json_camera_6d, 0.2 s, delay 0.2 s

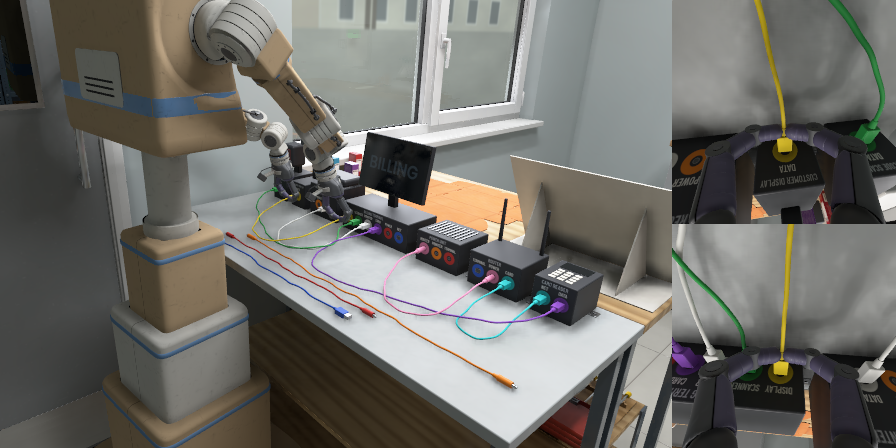R 11 -8 1522, 25 84 49, -65 -23 73, 1, tips 0 -11 130, 0 6 131. L -155 -79 1699, 13 80 59, -65 -38 66, 2, tips 0 9 129, 0 -9 130. Base. Camera 1373, 2 -93 -36
{"right": {"position": [0.011, -0.008, 1.522], "rotation": [-0.722, 0.492, -0.487, -0.647, -0.231, 0.727], "gripper": 0.001, "thumb": [0.000, -0.011, 0.130], "index": [0.000, 0.006, 0.131]}, "left": {"position": [-0.155, -0.079, 1.699], "rotation": [-0.749, 0.470, -0.467, -0.649, -0.379, 0.659], "gripper": 0.002, "thumb": [0.000, 0.009, 0.129], "index": [0.000, -0.009, 0.130]}, "base": [0.000, 0.000, 0.000]}

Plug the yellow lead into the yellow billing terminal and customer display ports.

{"right": {"position": [0.012, -0.007, 1.522], "rotation": [-0.723, 0.493, -0.484, -0.645, -0.232, 0.728], "gripper": 0.000, "thumb": [0.000, -0.005, 0.127], "index": [0.000, -0.003, 0.126]}, "left": {"position": [-0.153, -0.079, 1.700], "rotation": [-0.749, 0.469, -0.468, -0.649, -0.379, 0.660], "gripper": 0.000, "thumb": [0.000, 0.004, 0.127], "index": [0.000, -0.001, 0.126]}, "base": [0.000, 0.000, 0.000]}
